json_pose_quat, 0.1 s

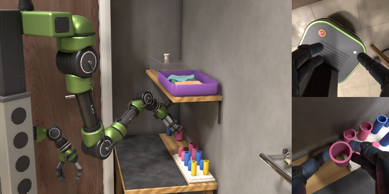R 620 -333 885, 29 -67 -68, -91 -41 1, 27, tips 0 -22 145, 12 21 147, -12 23 146. L 258 60 645, 0 0 -100, 45 -89 0, 56, tips 0 37 145, 12 -36 147, -12 -36 146. Base. Camera -873 -1267 1480, 77 59 -24, 61 -80 0
{"right": {"position": [0.620, -0.333, 0.885], "rotation": [0.220, 0.773, -0.495, 0.330], "gripper": 0.027, "thumb": [0.000, -0.022, 0.145], "index": [0.012, 0.021, 0.147], "middle": [-0.012, 0.023, 0.146]}, "left": {"position": [0.258, 0.060, 0.645], "rotation": [0.000, -0.973, -0.232, -0.001], "gripper": 0.056, "thumb": [0.000, 0.037, 0.145], "index": [0.012, -0.036, 0.147], "middle": [-0.012, -0.036, 0.146]}, "base": [0.000, 0.000, 0.000]}

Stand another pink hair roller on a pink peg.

{"right": {"position": [0.590, -0.365, 0.884], "rotation": [0.244, 0.735, -0.547, 0.318], "gripper": 0.012, "thumb": [0.000, -0.014, 0.143], "index": [0.012, 0.014, 0.145], "middle": [-0.012, 0.016, 0.145]}, "left": {"rotation": [0.000, -0.973, -0.232, -0.002]}}
